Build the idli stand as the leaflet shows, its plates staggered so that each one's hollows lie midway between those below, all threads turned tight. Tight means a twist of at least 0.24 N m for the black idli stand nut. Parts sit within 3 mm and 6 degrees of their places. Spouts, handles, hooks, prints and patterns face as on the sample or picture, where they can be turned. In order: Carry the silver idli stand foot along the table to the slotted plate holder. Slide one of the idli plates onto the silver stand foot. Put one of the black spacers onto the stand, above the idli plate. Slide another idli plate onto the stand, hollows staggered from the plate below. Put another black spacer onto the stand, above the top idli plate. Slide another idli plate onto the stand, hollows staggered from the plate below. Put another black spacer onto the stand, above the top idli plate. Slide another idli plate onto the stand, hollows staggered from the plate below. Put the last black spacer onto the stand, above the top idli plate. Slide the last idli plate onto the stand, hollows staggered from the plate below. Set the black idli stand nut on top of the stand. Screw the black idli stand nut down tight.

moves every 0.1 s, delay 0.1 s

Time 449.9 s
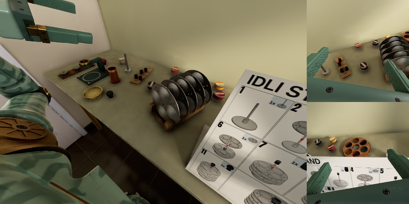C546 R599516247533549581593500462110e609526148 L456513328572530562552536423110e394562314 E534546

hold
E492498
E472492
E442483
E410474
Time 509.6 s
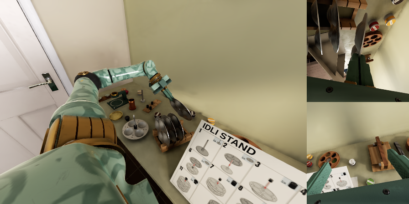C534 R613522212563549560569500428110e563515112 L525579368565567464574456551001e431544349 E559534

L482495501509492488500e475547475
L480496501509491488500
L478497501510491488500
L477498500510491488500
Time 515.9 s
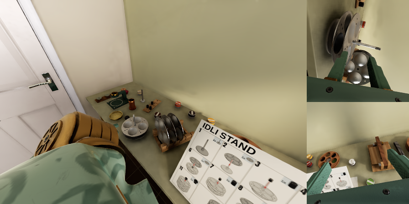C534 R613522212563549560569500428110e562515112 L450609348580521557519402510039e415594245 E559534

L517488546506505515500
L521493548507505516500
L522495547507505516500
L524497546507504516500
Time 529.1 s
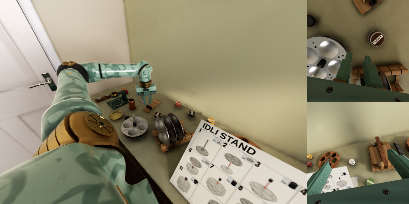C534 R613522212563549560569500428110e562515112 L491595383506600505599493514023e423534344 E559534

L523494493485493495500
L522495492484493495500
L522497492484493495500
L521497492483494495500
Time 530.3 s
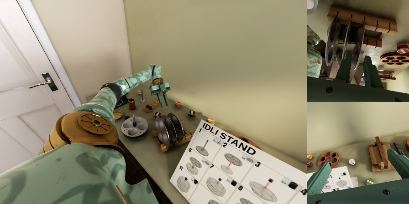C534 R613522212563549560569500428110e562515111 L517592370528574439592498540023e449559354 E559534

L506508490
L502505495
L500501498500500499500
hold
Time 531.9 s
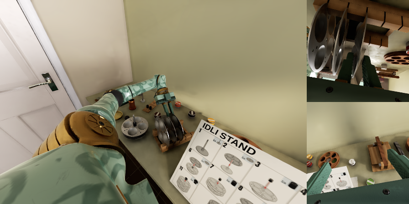C534 R613522212563549560569500428110e562515112 L524601360528570434592500539016e450566352 E559534

hold
hold
L499499500
L499493500
L499485500
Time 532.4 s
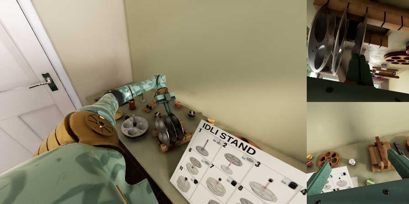C534 R613522212563549560569500428110e562515112 L524601360528570434592500539001e451566352 E559534

L499473499
L500464500500500498500
L501468502501500493500
L501478505503499487500
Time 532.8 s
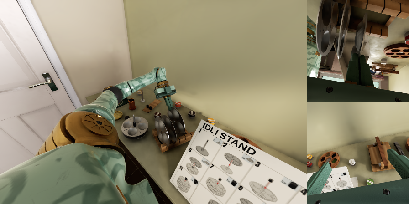C534 R613522212563549560569500428110e562515112 L524589360530570435592497539001e450562353 E559534

L499488506504498483500
L497493507504497482500
L494494507504497482500e471488493
L491493506504497483500e469475493
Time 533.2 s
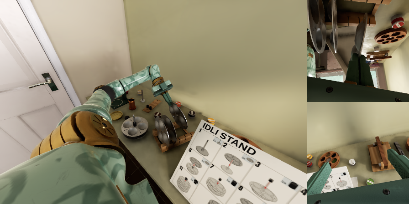C534 R613522212563549560569500428110e562515111 L523584363549563440587472541001e442560352 E559534

L490493503504498485500e472456494
L491494502504498487500e481435494
L490495503504497488500
L484494505505496486500
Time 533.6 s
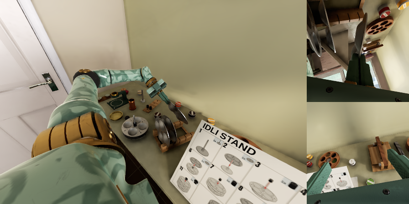C534 R613522212563549560569500428110e563515112 L520582365564554446576451542001e430542349 E559534

L478493506506496484500
L473493505506495484500
L471494503506495484500
L468495503507495484500
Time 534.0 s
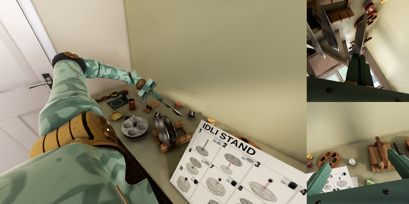C534 R613522212563549560569500428110e563515111 L511580367578543454562433542001e424526343 E559534

L465496502508495484500
L462497500509495485500
L459498499509496485500
L457501498510496486500
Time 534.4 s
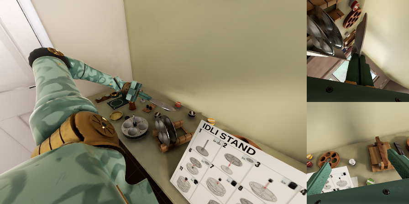C534 R613522212563549560569500428110e563515111 L496578368590528466540416537001e416521335 E559534

L455504497511495486500
L453507495512496487500
L453510493513496488500
L454515492514497489500
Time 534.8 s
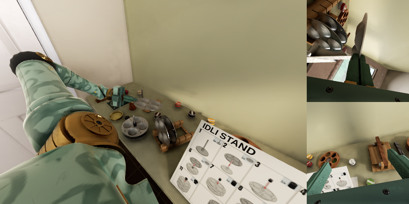C534 R613522212563549560569500428110e563515112 L476580367597512477518405524001e409523329 E559534

L457521490514498491500
L466526490512498493500
L477527492509499496500
L489523496505501498500
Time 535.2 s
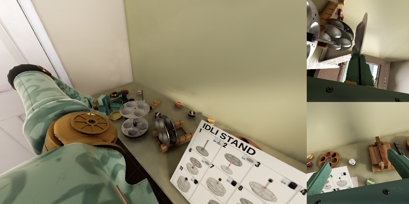C534 R613522212563549560569500428110e563515112 L456590363599501484502400503001e404531326 E559534

L497516498
L501508499
hold
L500500499500500500500
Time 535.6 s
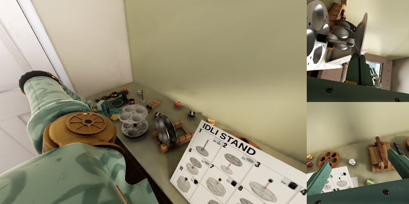C534 R613522212563549560569500428110e563515111 L454595363599501483501400500001e405537329 E559534

hold
hold
L500501500
L500503500
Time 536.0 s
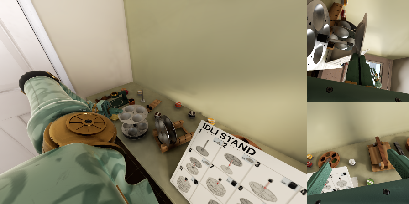C534 R613522212563549560569500428110e563515112 L454596363599501484501400500001e405537329 E559534

L500504501
L500504501
L500504500
L500505500
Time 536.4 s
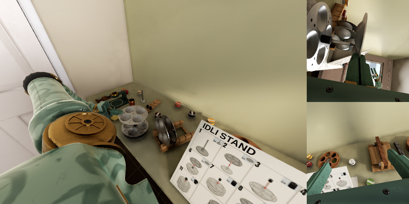C534 R613522212563549560569500428110e563515112 L454598363599501483501400500001e406538330 E559534

L500505500
L500503500
L500502499
L500502499
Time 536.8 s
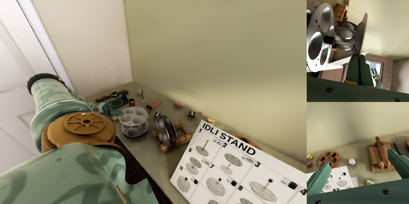C534 R613522212563549560569500428110e563515112 L454600363599501483501400500001e407540331 E559534

L500502500
hold
hold
L500502499
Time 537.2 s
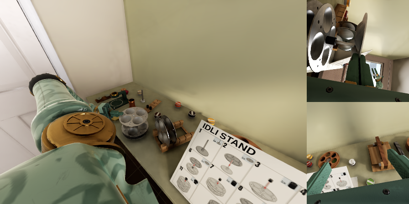C534 R613522212563549560569500428110e563515112 L454601363599501483501400500001e407540331 E559534

L500506499
L500513500501500501500
L500519500501500503500
L501521500500500503500
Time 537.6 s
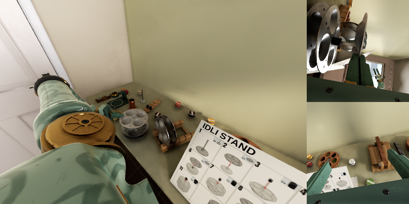C534 R613522212563549560569500428110e563515112 L454604363599502483502400499001e409542333 E559534

L500520500500500502500e516510515
L500514500501500502500e517507515
L501509500e514503511
L500505499e508502506
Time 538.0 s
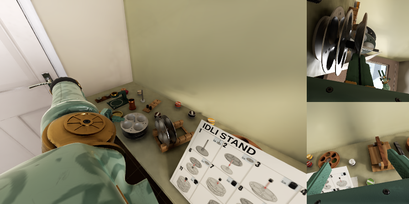C534 R613522212563549560569500428110e562515111 L454612363598507483507400498001e415546339 E559534

L500502499e505502503
L500500500e504501502
L500500500500500500514e502500501
Le502499502
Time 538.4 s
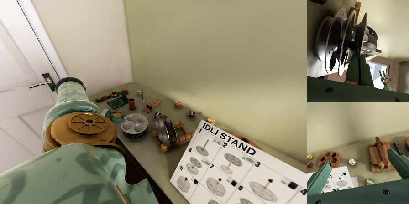C534 R613522212563549560569500428110e562515112 L454614363598507483507400498001e418547341 E559534

hold
hold
hold
hold
L494499501499500500500
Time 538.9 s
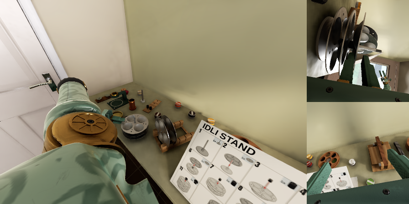C534 R614523212563549560569500428110e563515112 L454614363598507484507400498015e419547342 E559534

L486497503
L478490504e503499503
Re499500500 L473482505501501501523e499495500
Re499500501 L478475509504505503500e496489497
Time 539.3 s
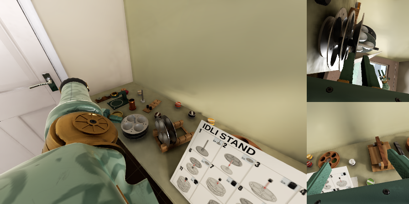C534 R613522212563549560569500428110e563515112 L450613364598507483507400499015e420548342 E559534

L487471513506510504513e496485496
L496475516509512504500e497490497
L503482517511513505500e499495499
L508488517511513505500e501500501
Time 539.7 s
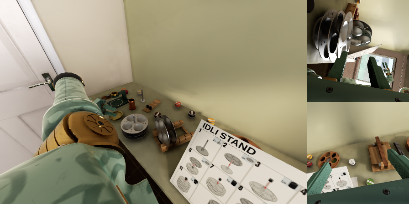C534 R613522212563549560569500428110e562514112 L442600369595515472512401489040e418542341 E559534

L511490517512512505500
L514493516513511505500
L517495516514511505500
L520498516515510505500
